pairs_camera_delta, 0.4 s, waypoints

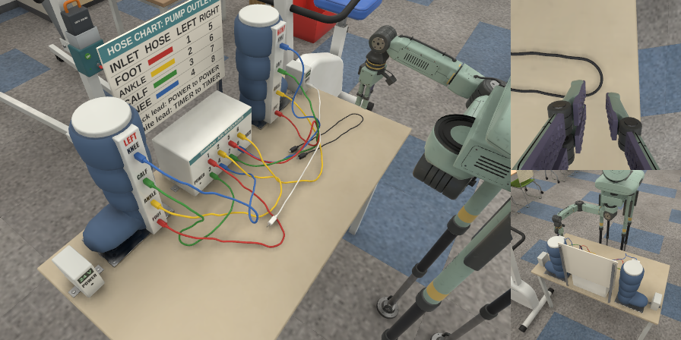R 404 -257 1333, -1 65 76, 70 -53 47, 20. Base. Camera 913, 2 -65 -76

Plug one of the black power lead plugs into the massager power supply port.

position x=+4 y=+9 z=+18 rotation rx=-0.1 ry=+2.2 rz=+3.2
